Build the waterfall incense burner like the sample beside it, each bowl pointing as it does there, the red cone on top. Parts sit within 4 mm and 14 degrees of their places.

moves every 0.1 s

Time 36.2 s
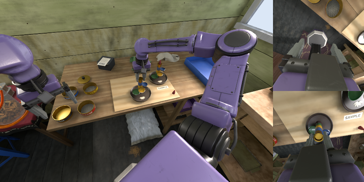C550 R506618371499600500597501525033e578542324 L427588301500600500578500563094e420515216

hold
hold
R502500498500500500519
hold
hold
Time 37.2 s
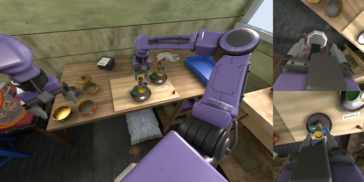C550 R506613371500600500597501525052e578541323 L427588301500600500578500563094e420515216

R514451489e500486491
R529457476e520500487
R541473465e540539495
R547487459499500499500e544578504 L502500498
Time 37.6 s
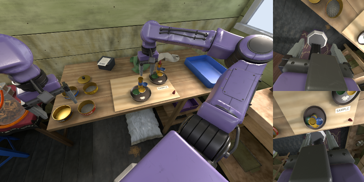C550 R515599363500600500597500526052e588544318 L427588301500600500578500563094e420515216

R550497460e536597505
R553498462e524595497
R554497464500500500500e518572485
R550499475500500500500e518535478
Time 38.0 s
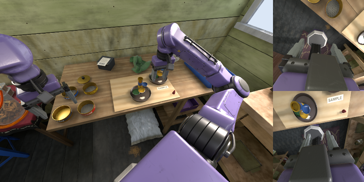C550 R531598351499600500597501526052e599582316 L427588301500600500578500563094e420515215

R545501489e517506479
R540500501e514493484
R538500510e508493490
R543500521e506492493 Le494508511
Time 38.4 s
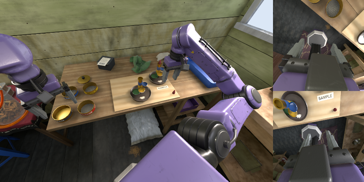C550 R545598353499600500597501526052e606585307 L427588301500600500578500563094e420515216

R549500531500501499500e503493497
R554503537e502492499
R553509537e499494503
R542527529500500499500e499502501
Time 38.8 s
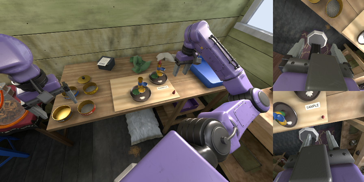C550 R563600366499600500597501525052e609584303 L427588301500600500578500563094e419515216

R529546520e498513500
R515560510
R507565503501500499484
R502562499
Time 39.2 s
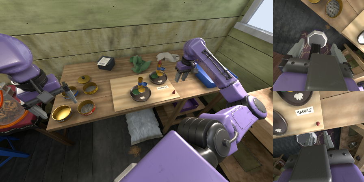C550 R569620370501600499597500525036e610591298 L427588301500600500578500563094e419515216

R500555498
R500542498
R499531498e495510504
R500519498
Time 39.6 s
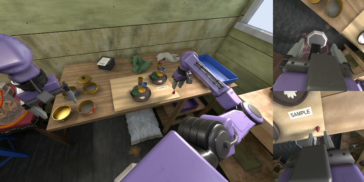C550 R569635370501600500597499525036e609598295 L427588301500600500578500563094e419515216

R500510498
R500504498
hold
hold
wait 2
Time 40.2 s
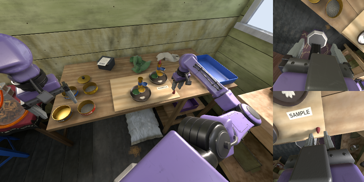C550 R569636370501600500597499525036e609600294 L427588301500600500578500563094e419515216

hold
hold
R499500498
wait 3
R501502499
R500510499500500501500
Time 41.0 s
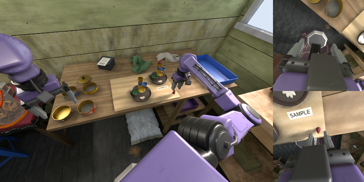C550 R568636370501600500597499525036e609600295 L427588301500600500578500563094e419515216

R500519499500500502500
R500526498
R501526498
R501520498
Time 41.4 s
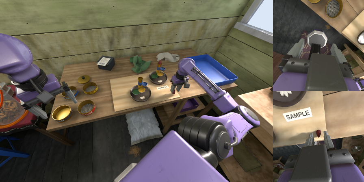C550 R568644370499600500597501525036e608602293 L427588301500600500578500563094e419515216

R501513498
R500506499e496500509
hold
hold
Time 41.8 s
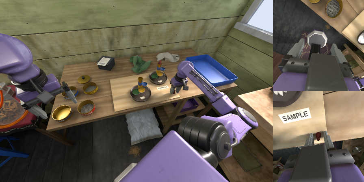C550 R569647370499600500597501525036e608605292 L427588301500600500578500563094e419515216

R500500498500500500479
hold
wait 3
R500501498500499500497
hold
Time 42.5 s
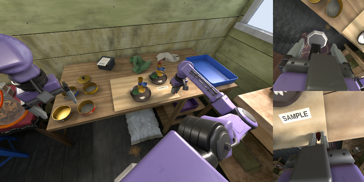C550 R568647370500600500597500525018e608605292 L427588301500600500578500563094e419515216

hold
hold
R498493499
R494484499
R481471499501500500500
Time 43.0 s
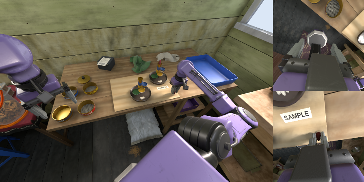C550 R568645370500600500597500526018e608603293 L427588301500600500578500563094e419515216

R468462499
R456458499
R448459499
R444462499
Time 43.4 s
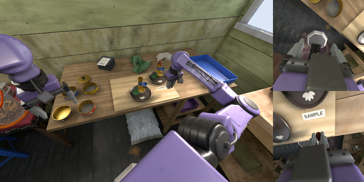C550 R554631370500600501597500525018e607593302 L427588301500600500578500563094e419515216

R443463499
R443464499499501501500
R443464499
R442465499
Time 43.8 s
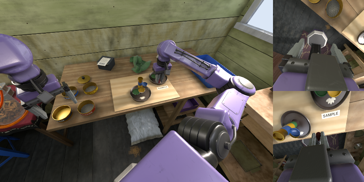C550 R533618371500600500597500525018e600578316 L427588301500600500578500563094e419515216

R442466499
R444473499
R449481500
R461495500
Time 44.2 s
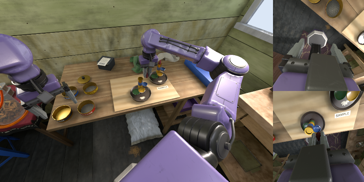C550 R513608371500600500597500525018e588562326 L427588301500600500578500563094e419515216

R474505500
R488510499
R496509499
hold
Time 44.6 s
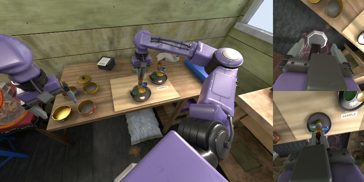C550 R506610371500600500597500525018e582559328 L427588301500600500578500563094e419515216

hold
hold
hold
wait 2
R503500499
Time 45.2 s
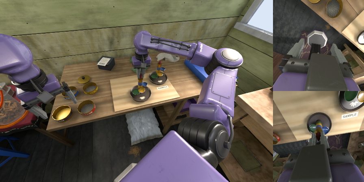C550 R506611372499600500597500525018e582559328 L427588301500600500578500563094e419515216

hold
hold
hold
R502503498
R502506497
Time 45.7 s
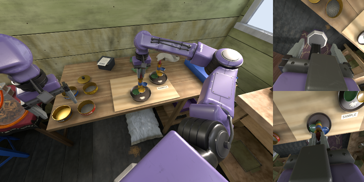C550 R506611372499600500597500525018e583559328 L427588301500600500578500563094e419515216

R502508497
R501507498
R501506498
R502505498
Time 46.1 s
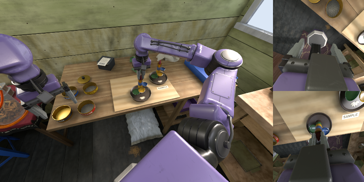C550 R506613371499600500597500525018e583560328 L427588301500600500578500563094e419515216

R502503498
hold
hold
R501500498500500500527
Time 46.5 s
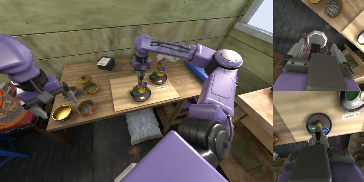C550 R506614371499600500597500525020e583560328 L427588301500600500578500563094e419515216

hold
hold
hold
R502499499
R502492499
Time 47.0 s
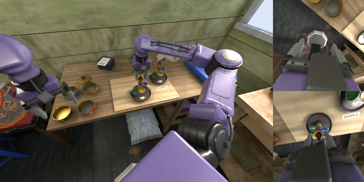C550 R506614371499600500597500525045e583560328 L427588301500600500578500563094e419515216

R502483498
R502466496
R504453490
R510452474
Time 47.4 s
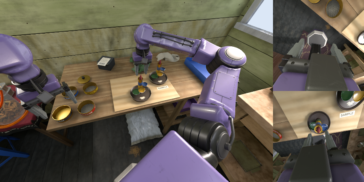C550 R507601370499600500597501525045e583557327 L427588301500600500578500563094e419515216

R517462458
R522477446
R524487444
R521493449
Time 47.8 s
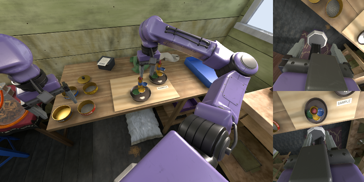C550 R513593353499600501597501525045e591559322 L427588301500600500578500563094e419515216

R518496458e509513496
R513497468e503510500
R511498476
R508499484
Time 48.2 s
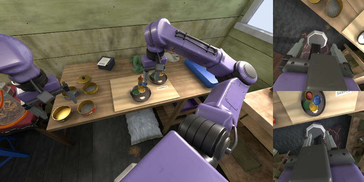C550 R517592342499600501597501525045e596567320 L427588301500600500578500563094e419515216

R506500490
hold
hold
hold
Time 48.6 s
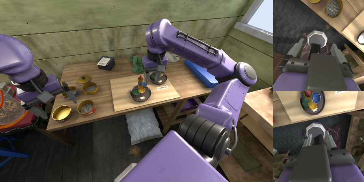C550 R518592341499600500597501525045e596568319 L427588301500600500578500563094e419515216

hold
hold
hold
hold
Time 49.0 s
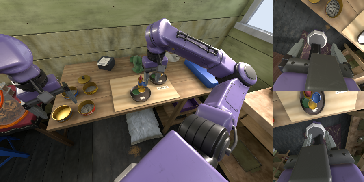C550 R518592341499600500597500525045e596568319 L427588301500600500578500563094e419515216

hold
hold
hold
hold
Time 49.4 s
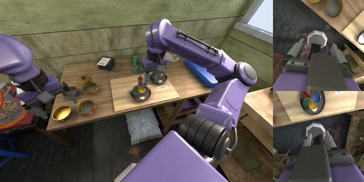C550 R518592341499600500597500525045e596568319 L427588301500600500578500563094e419515216

done
